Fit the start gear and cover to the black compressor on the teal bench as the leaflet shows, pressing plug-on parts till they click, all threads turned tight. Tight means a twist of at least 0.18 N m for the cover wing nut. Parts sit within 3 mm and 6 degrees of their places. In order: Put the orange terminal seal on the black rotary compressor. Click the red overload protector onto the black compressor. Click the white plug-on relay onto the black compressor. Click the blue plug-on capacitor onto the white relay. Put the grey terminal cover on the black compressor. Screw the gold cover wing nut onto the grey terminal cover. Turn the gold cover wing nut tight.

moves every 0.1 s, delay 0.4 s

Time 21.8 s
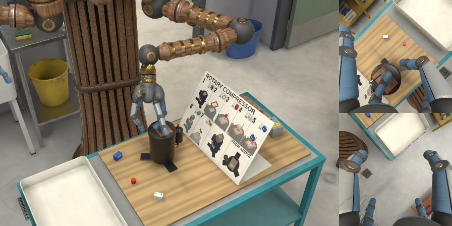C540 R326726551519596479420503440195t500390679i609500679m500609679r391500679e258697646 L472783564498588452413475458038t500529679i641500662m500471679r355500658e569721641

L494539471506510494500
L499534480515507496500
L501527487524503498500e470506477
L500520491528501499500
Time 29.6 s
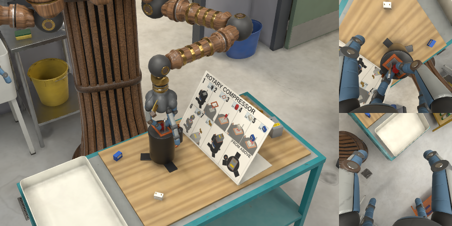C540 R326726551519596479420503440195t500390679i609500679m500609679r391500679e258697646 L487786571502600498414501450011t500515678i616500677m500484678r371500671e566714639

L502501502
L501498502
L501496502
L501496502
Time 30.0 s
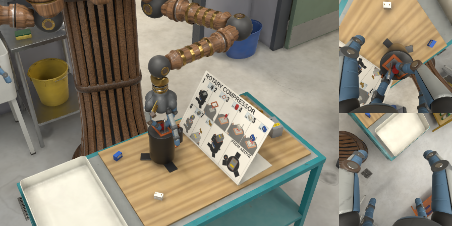C540 R326727551519596479420503440195t500390679i609500679m500609679r391500679e258697646 L487787571502600498414500450011t500514677i616500677m500483678r371500671e566714639

hold
hold
hold
L501499502
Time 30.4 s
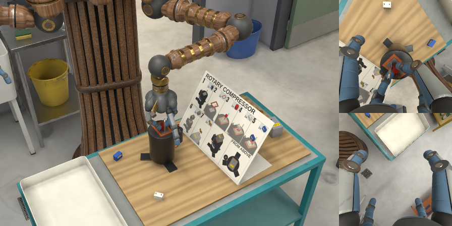C540 R326727551519596479420503440195t500390679i609500679m500609679r391500679e258697646 L487786571501600499413501450011t500515678i616500677m500483678r371500671e566714639

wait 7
Lm500532477
L501498501t500489494m500517491
L501497501t500501500m500501500
Lm500499500
L501496501t500501499m500499499
L500488502497500500500t500501499m500498499
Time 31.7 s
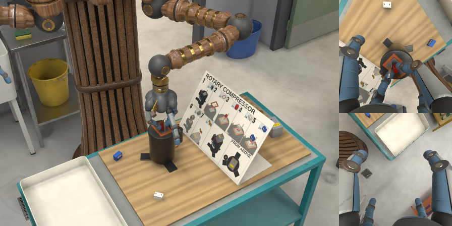C540 R326727551519596479420503440195t500390679i609500679m500609679r391500679e258697646 L487786571501600499414500450012t500515678i616500677m500484678r371500671e566714639

L500480503493500500500t500502499m500497499
L501473504485500500500t500510500i514500493m500491500r493500495
L501470504478500500500t500514501i521500489m500487501r488500491
L500469504474500500500t500512501i518500490r488500491
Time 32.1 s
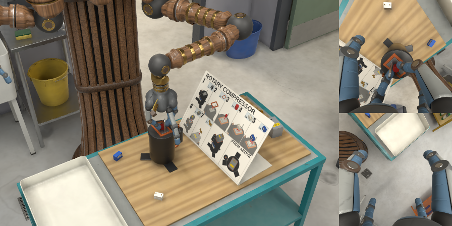C540 R326726551519596479420503440195t500390679i609500679m500609679r391500679e258697646 L487785571502600498414500450016t500517678i616500677m500482679r371500671e566713639

L499471499473500500500i515500489r490500492
L495476484477501500500i509500492
L489483468482501500500t500501500i510500492r495500496
L484493455490501499500
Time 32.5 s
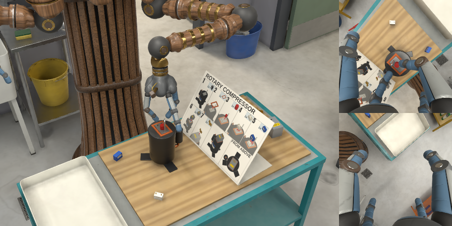C540 R326726551519596479420503440195t500390679i609500679m500609679r391500679e258697646 L487772571502596472414488451036t500528678i631500669m500472678r363500665e571707647

L482504448496502498500
L484516447499505497500r498500498
L490525451500508495500
L496531454499510493500
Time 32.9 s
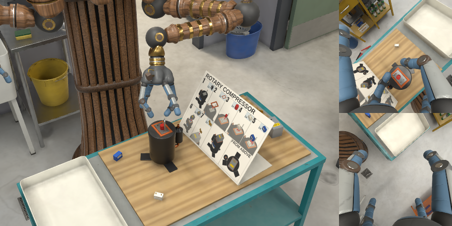C540 R326726551519596479420503440195t500390679i609500679m500609679r391500679e258697646 L483763560502583444413474458045t500532679i644500659m500468679r355500659e574705651

L501536456499511493500
L504541459500512493500
L507545464501511493500
L509547474506509494500
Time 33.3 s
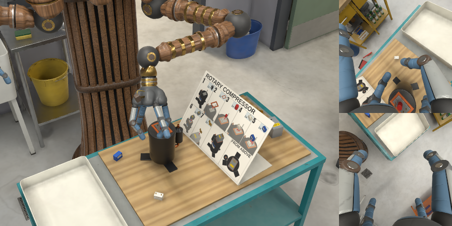C540 R326727551519596479420503440195t500390679i609500679m500609679r391500679e258697646 L477771536502582443408479466045t500533679i646500658m500468679r356500659e563708636

L510545484513507496500
Re501501496 L509539492522505499500e474516477
L507532498528502500500e465515472
L504528502528501501500e460515472
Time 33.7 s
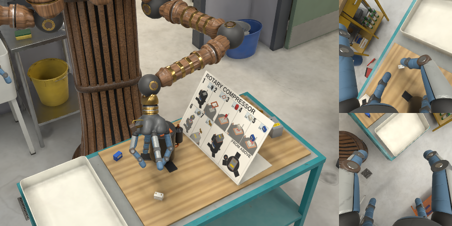C540 R326727551519596479420503440195t500390679i609500679m500609679r391500679e258697646 L479789519502583445402490482045t500533679i646500658m500468679r356500659e556716627

L503525503524500501500e460517475
L503522504517500501500
L502519504510500500500
L501510503
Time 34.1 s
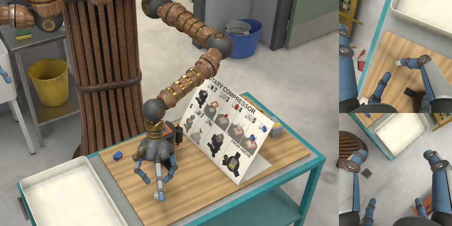C540 R326727551519596479420503440195t500390679i609500679m500609679r391500679e258697646 L482807516501597477401498486045t500533679i646500658m500468679r356500659e545723618

L501502502
hold
hold
hold
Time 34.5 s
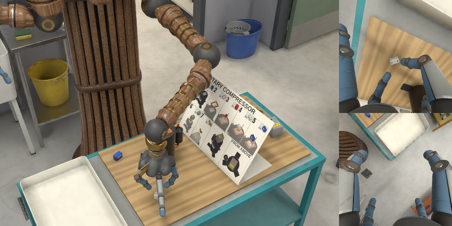C540 R326727551519596479420503440195t500390679i609500679m500609679r391500679e258697646 L483817518500600500401500486045t500533679i646500658m500468679r356500659e532729610

hold
hold
L501502501500507500500
L501506501500515500500
